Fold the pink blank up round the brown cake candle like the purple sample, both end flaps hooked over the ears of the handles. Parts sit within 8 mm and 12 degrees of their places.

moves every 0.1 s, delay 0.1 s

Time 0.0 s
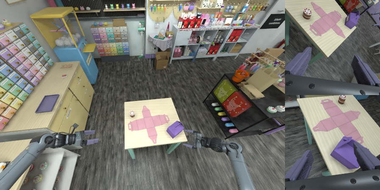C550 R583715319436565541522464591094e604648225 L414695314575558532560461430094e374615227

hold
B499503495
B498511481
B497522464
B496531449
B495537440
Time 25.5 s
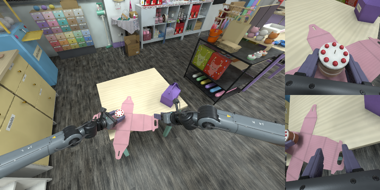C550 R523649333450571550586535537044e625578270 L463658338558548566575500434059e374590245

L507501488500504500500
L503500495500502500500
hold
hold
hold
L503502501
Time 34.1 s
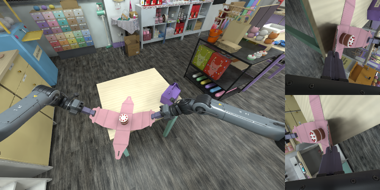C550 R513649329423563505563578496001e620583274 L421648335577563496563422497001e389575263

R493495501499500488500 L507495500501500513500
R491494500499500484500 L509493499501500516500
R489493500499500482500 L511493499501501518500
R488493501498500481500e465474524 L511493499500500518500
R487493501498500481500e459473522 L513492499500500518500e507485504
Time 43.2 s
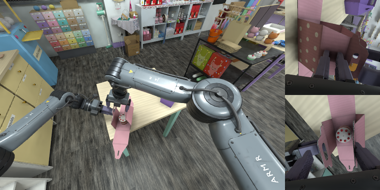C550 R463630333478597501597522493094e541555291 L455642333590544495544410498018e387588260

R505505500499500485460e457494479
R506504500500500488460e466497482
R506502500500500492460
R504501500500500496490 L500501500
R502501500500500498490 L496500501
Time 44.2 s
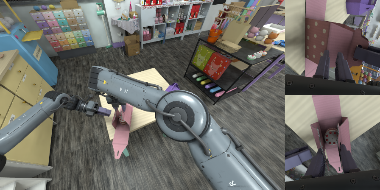C550 R466633333500600500600500494029e520553281 L448643331589546497546412493018e384586258

R500500499500500500490 L483509475516502506500
R500501499500500500490 L484510474517502506500
R500500500500500500490 L484510474517502507500
R500500500500500500490 L484509474516502507500
R500500500500500500490 L484509474516502506500
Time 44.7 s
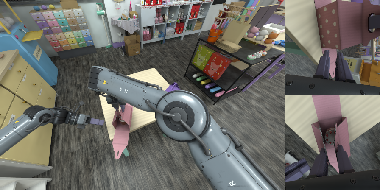C550 R466633332500600500600500494021e520553281 L439648317582557510556425465018e369587238

R500500500500500500490 L484509474517502506500
R500500500500500500490 L484509473517502507500
R500500500500500500490 L484509474516502507500
R500500500500500500493 L485510476516502507500
R500500500500500500493 L486513478517502506500
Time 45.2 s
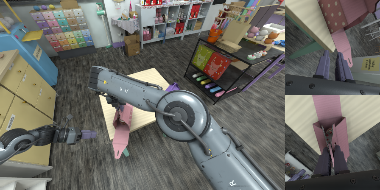C550 R466633332500600500600500494019e521553281 L430653302574561526563448442018e360584216

R500500500500500500490 L488519484517502506500
R500500500500500500490 L490524490516502507500
R501500501500500500495 L492528495516502507500
R501500501500500500494 L495530498517502506500
R500500500500500500494 L497530501516501506500
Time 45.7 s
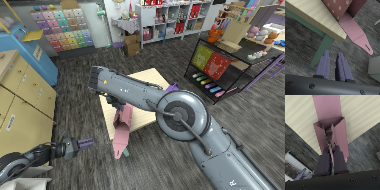C550 R466633333500600500600500494008e521553281 L424666296568560543565478427018e357584203

L500528502515501506500
L501521503511501505500
L502512503507500503500
L501505502
L500502500501500500500
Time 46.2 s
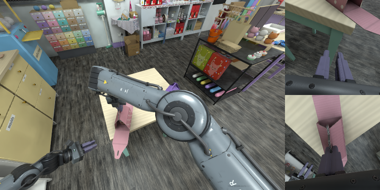C550 R466633332500600500600500494004e521553281 L424677297564555554565500424018e358589204

hold
hold
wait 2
R501500500
hold
hold
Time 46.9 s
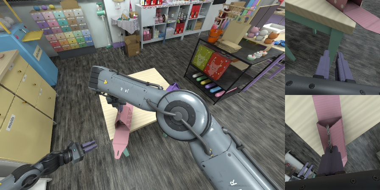C550 R466633332500600500600500494004e521553281 L424677297564555554565500424018e358589204

R501500500500505500500
R501500500500510500500
R500500500500515500500e501499500
R500500500500522500500
R500500500500529500500e500500500
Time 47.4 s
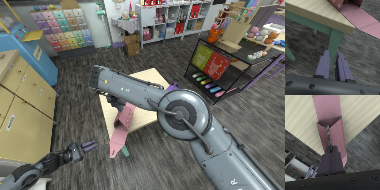C550 R467632332500600500597500475004e521553281 L424677297564555554565500424018e358589204

R500500500500534500500e500496499
R500500500500531500500
R500500500501525500500e498500500
R500500501500518500500
R500500500500511500500 L500499500
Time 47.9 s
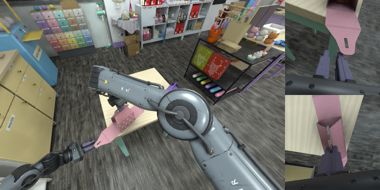C550 R466632332500600500570500429004e521552281 L424677297564555554565500424018e358589204

R500502500500506500500 L500496501
R500503500 L501491501
R500505500 L502486501
R500507499e499500500 L504482502
R500507499 L505479504
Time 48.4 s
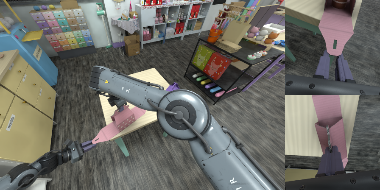C550 R466634333500600500564500423004e521553282 L425672297564555554565500424018e358588203

R500506499 L506478505
L508479507
L511477510
R500503499 L515475513501500498500
L519473516503500497500
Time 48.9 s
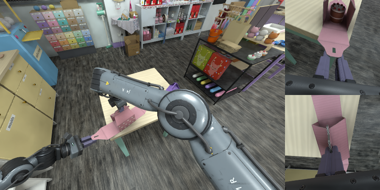C550 R467635333500600500564500423004e522553282 L430660301564554554565500424018e358585202

L520473516503500496500
L521474516504500495500
L521479517505500495500
L520484516504500495500
L516489513503500495500
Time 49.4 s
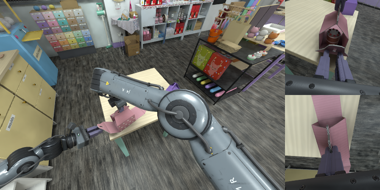C550 R466635333500600500564500423004e522553282 L441646311568545558565500424018e358586208

L512493510503499496500e502502510
L506497505
hold
L500501499
hold
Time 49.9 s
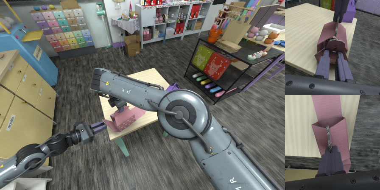C550 R466635333500600500564500423004e522553282 L445644315570540560565500424018e359588212

hold
hold
R501502498 L508498506501501499500
R502502497 L515496512502501498500
L518496514501501499500
L516498512
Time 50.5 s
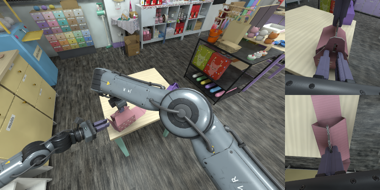C550 R467635332500600500564500423004e523553282 L449643318571538560564500423018e360589216

L513499510
L510500508
L508500506
L506500505
L505500504
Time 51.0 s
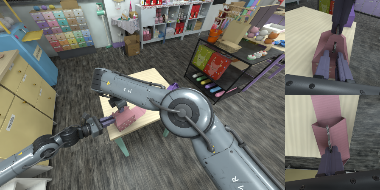C550 R467635332500600500564500423004e523553282 L455643323571538559564500423018e363592223

L505501503
L504501502
hold
hold
L499502496
L493504491
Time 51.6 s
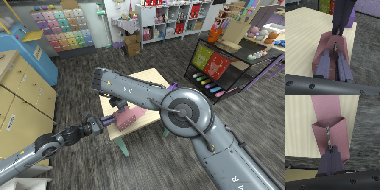C550 R467635332500600500564500423004e523553282 L456642324571538559564500423018e364592224

L483507484499499501500
R499502498500499500500 L474510477498499502500
R499502498500495500500 L471514474497500503500
R499502498500489500500 L470516474497500504500
R500502499500482500500 L470518474497500504500
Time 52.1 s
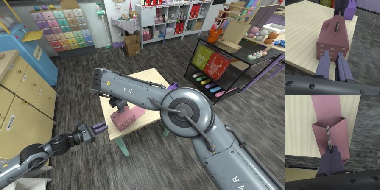C550 R467635332500600500568500426004e523553282 L444648313569542559565500424018e360589214

R500502500499475500500 L471519474497500503500
R500502500499467499500 L472520476497500503500
R499502499500460500500 L473522477497500504500
R500502499500454500500 L478527481497500504500
R501502499500450500500e501495499 L484533486497500503500
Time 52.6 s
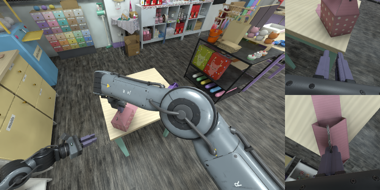C550 R467635332500600500597500476004e523550281 L428659300565550557565501424018e357584201

R501502499500449500500e501501501 L491536493497500502500
R501502500500449500500 L497535497498500502500
R500502500500448500500e500498499 L501527499
R500502499500448500500e499501500 L501517500
R499502499500448500500e500502501 L500508501
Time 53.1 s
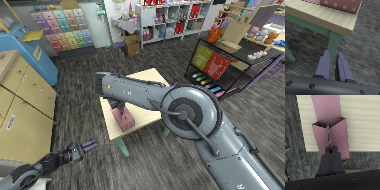C550 R467635332500600500575500566004e523547280 L425676297564554555565500424018e358589203

R500502499500448500500e500502501
R500502499500448500500e500502501
R500502499500449500500e499501500
R500502499500453500500e499500500
R500502499499457500500
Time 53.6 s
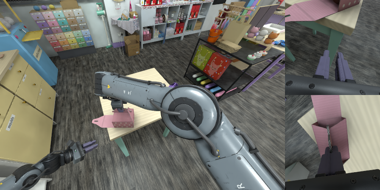C550 R467635332500600500489500599004e523548281 L425677297564554555565500424018e358590204

R500502499499464500500e499500500
R500502499500471500500
R500502500500479500500e500503501 L501500500
R501502499500486500500
R500502499500493500500 L501496500
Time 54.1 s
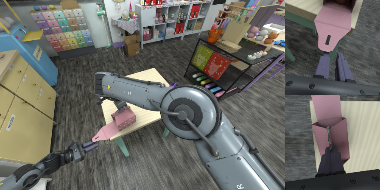C550 R467635332500600500439500579004e523548280 L426677297564554555565500424018e359590205

L501491500
L502486501
L503481503
L504479504
L506479505
